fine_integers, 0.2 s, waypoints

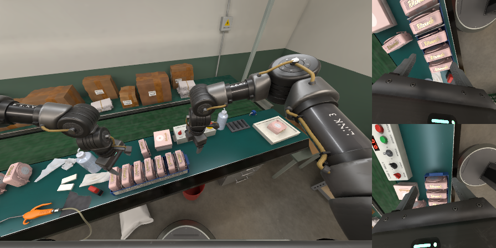R 496 -41 228, 13 4 -99, -90 -42 -14, 86. L 404 297 202, 8 -4 -100, -96 27 -9, 86. Base. Head 0 46. Camera 131 0 743, 70 0 -72, 0 -100 0
49647,-4057,22810,-25572,16312,-1387,8619,40448,29748,20175,-18743,24685,-1316,8614,0,0,0,-8,7997

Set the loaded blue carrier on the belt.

49981,-2393,23785,-24591,17433,-596,8619,39266,33315,21373,-20750,22890,-1435,8614,0,0,-3,-10,7997
